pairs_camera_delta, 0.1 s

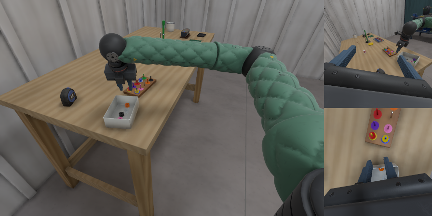R -154 -88 716, 0 50 87, 100 0 0, 31. L -524 -187 474, 73 -36 58, 60 74 -30, 110. Camera 456, 0 -79 -62

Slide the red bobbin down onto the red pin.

R: position x=-3 y=-29 z=+46 rotation rx=-4.6 ry=-1.5 rz=-0.6 | L: position x=+0 y=+0 z=+0 rotation rx=+0.1 ry=+0.0 rz=+0.0
